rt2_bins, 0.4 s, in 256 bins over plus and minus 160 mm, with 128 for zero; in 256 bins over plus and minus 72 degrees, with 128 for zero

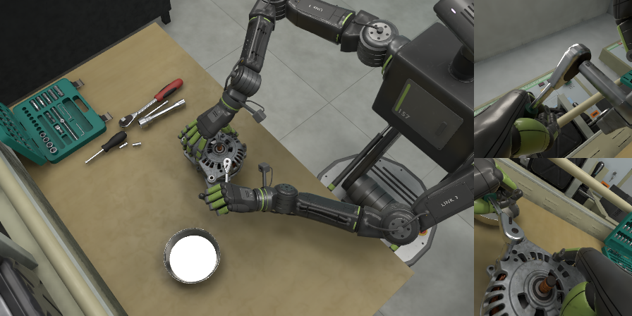R 502 -353 851, 13 9 -99, 98 -18 11, 96, tips 7 -28 114, 32 104 124, 3 113 123, -19 120 114, -39 123 84. L 642 -228 885, 84 -42 -34, -26 23 -94, 0, tips 25 -67 106, 21 -45 62, 5 -40 64, -10 -36 61, -18 -33 54. Camera 855 181 1968, -30 -37 -88, -76 65 -1

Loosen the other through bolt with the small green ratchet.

0 128 128 128 128 128 127 0 128 128 128 128 128 128 128 128 128 128 128 128 128 128 128 128 128 128 128 128 128 255 129 128 128 128 129 126 129 128 127 128 129 126 128 128 128
